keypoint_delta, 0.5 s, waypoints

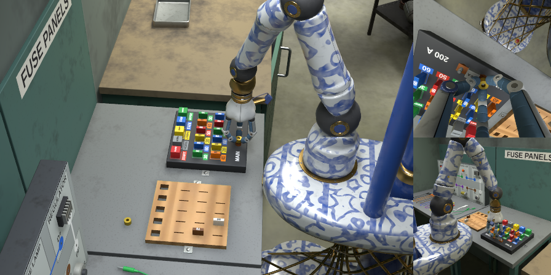R 110 1153 1263, 0 100 0, -8 0 -100, 14, tips 0 -12 146, 14 8 147, -14 9 146. Base. Camera 1212, 1 68 74, 100 -1 0

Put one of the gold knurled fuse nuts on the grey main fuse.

R500502500501500507499499491t500494501i504501501m496502500 B500500500
